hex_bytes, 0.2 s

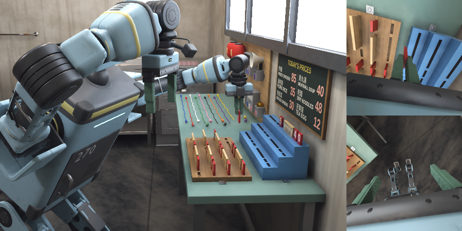R -30 208 868, 0 100 0, -41 0 -91, 110. L 281 402 1499, 4 100 -1, 100 -4 2, 7. Base. Camera 541, 0 27 96, 100 1 0

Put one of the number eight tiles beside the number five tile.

8008008008008008000006B99A674F6FA80D804FEF800800800
